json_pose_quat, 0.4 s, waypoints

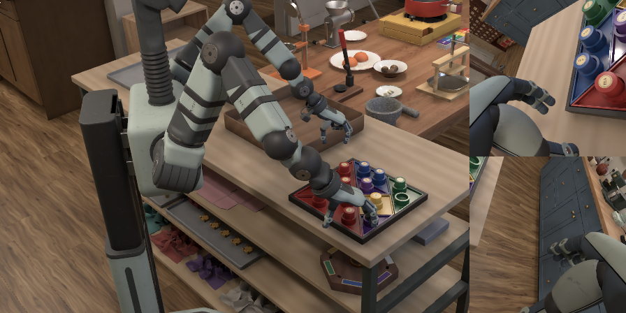R 433 -360 203, 0 0 -100, 100 0 0, 81, tips 13 -10 103, 18 89 104, 3 90 105, -11 90 102. L 543 154 97, -1 1 -100, -99 14 1, 49, tips 12 -8 105, 20 -70 105, 5 -70 105, -8 -34 55. Base. Camera 130 -1362 1039, 6 85 -53, 99 -12 -9
{"right": {"position": [0.433, -0.360, 0.203], "rotation": [0.003, -0.707, -0.707, 0.000], "gripper": 0.081, "thumb": [0.013, -0.010, 0.103], "index": [0.018, 0.089, 0.104], "middle": [0.003, 0.090, 0.105], "ring": [-0.011, 0.090, 0.102]}, "left": {"position": [0.543, 0.154, 0.097], "rotation": [0.002, 0.657, -0.753, -0.005], "gripper": 0.049, "thumb": [0.012, -0.008, 0.105], "index": [0.020, -0.070, 0.105], "middle": [0.005, -0.070, 0.105], "ring": [-0.008, -0.034, 0.055]}, "base": [0.000, 0.000, 0.000]}

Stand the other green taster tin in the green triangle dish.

{"right": {"position": [0.433, -0.359, 0.203], "rotation": [0.002, -0.707, -0.707, 0.001]}, "left": {"position": [0.498, 0.298, 0.104], "rotation": [0.003, 0.759, -0.651, -0.003], "ring": [-0.009, -0.034, 0.055]}}
